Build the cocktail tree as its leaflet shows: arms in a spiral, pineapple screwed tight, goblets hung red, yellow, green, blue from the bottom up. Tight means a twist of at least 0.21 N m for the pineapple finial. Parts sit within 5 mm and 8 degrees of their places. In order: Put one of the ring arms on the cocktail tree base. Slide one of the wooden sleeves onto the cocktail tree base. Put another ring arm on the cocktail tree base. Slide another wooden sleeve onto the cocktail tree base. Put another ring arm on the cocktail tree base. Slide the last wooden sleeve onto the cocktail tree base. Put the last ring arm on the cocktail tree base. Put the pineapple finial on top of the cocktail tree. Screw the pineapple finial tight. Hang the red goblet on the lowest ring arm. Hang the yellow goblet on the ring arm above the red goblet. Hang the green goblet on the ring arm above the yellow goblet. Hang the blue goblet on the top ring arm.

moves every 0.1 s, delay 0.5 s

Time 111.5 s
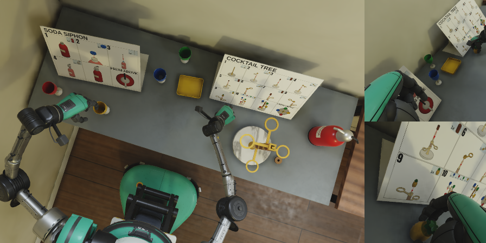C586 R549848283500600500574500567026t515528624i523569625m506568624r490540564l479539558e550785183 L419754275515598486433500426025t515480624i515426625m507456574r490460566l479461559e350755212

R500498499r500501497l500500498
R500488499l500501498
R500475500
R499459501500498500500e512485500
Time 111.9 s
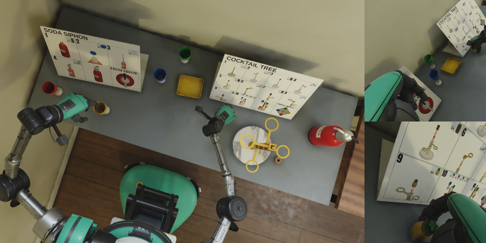C586 R549848283500600500574500567025t515528624i523568625m506567625r490540561l479540555e550785183 L419754275515598486433500426025t515480624i515426625m507456574r490460566l479461559e350755212

R499449500500496500500t501508498m500497499r499501499l500501499
R499443500500495500500t501509498i499495499
R499442500499494500500t501510498m500496499l500501499
R498442500499494500500i499494499r500501499
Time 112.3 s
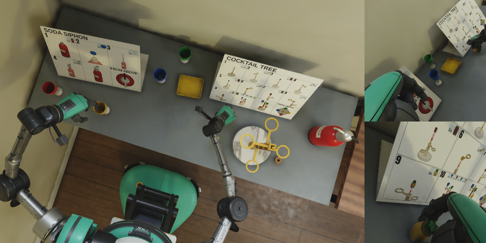C586 R549843283500600500574500567025t515527624i524568625m506567625r490541558l479541552e551784182 L419754275515598486433500426025t515480624i515426625m507456574r490460566l479461559e350755212

R499442500500493500500t501511498i500493499m500495499e509478503
R498442500500493500500t501511497r500501499e508476504
R499442499500492500500e506476505
R501443498500491500500e506478504
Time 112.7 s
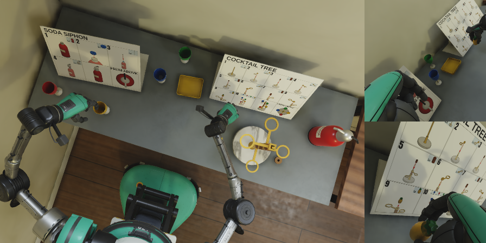C586 R548821283500600500569500572025t515528624i523568625m506567625r490542557l478542551e557777182 L419754275515598486433500426025t515480624i515426625m507456574r490460566l479461559e350755212

R504442496500490500500e506477502
R507444493499487500500e508478499
R511445490500485500500e511478494
R516454485500483500500
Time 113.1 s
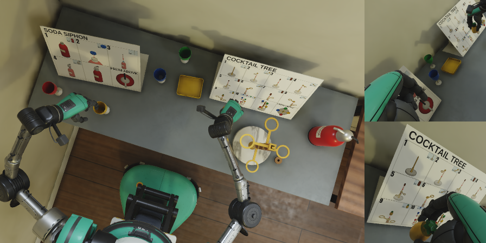C586 R548797283500600500562500579024t515528624i524568626m507567625r490542556l478542551e560768184 L419754275515598486433500426025t515480624i515426625m507456574r490460566l479461559e350754212

R519461482500481500500
R523473480499480500500
R524481480500480500500t502511497i498493498m499495498
R525487479500480501500
